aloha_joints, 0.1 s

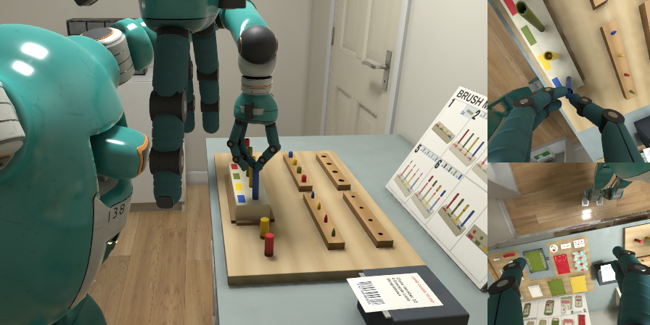R joints 130 104 -72 114 125 -115 -43, 321 -354 374, 0 0 -100, 0 100 0, 126, tips 0 -75 146, 12 74 147, -12 74 147. L joints 112 74 -85 129 -78 79 56, 370 171 148, 0 0 -100, 93 -38 0, 6, tips 0 9 145, 12 -10 145, -12 -18 147. Torso joints 447. Base. Camera 378 -688 493, -3 93 -37, 100 4 1
[1.956, 1.286, -1.489, 2.254, -1.359, 1.380, 0.972, 0.05, 0.000, 0.009, 0.145, 0.012, -0.010, 0.145, -0.012, -0.018, 0.147, 2.270, 1.813, -1.260, 1.982, 2.185, -2.013, -0.756, 1.00, 0.000, -0.075, 0.146, 0.012, 0.074, 0.147, -0.012, 0.074, 0.147, 0.447, 0.000, 0.000, 0.000]

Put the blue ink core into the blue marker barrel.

[1.957, 1.287, -1.489, 2.254, -1.359, 1.380, 0.972, 0.02, 0.000, 0.007, 0.144, 0.012, -0.007, 0.144, -0.012, -0.018, 0.146, 2.269, 1.813, -1.260, 1.983, 2.185, -2.013, -0.756, 1.00, 0.000, -0.075, 0.146, 0.012, 0.074, 0.147, -0.012, 0.074, 0.147, 0.447, 0.000, 0.000, 0.000]
